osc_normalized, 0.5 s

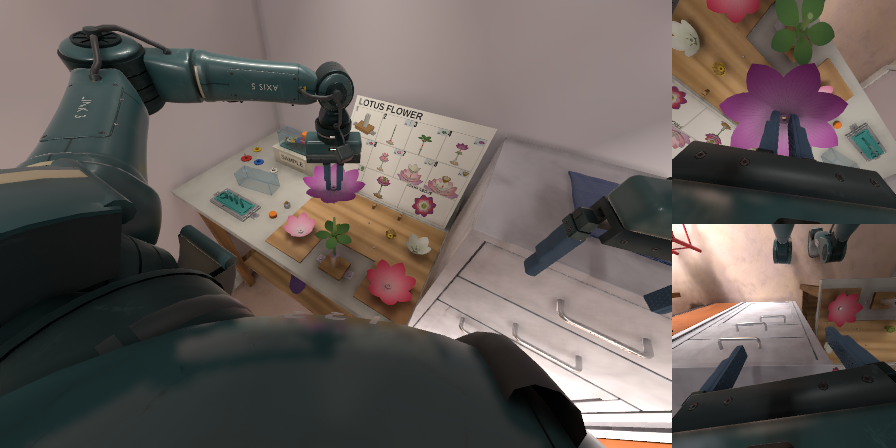R 356 -139 301, 0 0 -100, -20 98 0, 110. L 443 282 195, 0 1 -100, -55 83 0, 13. Base. Head 34 49. Camera 94 43 538, 55 36 -76, 55 -83 0

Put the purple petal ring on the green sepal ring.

[0.000, 0.000, 0.000, 0.000, 0.000, 0.000, -1.00, -0.105, -0.073, 0.145, -0.006, 0.000, 0.030, 1.00, 0.000, 0.000, 0.000, 0.000, 0.000]
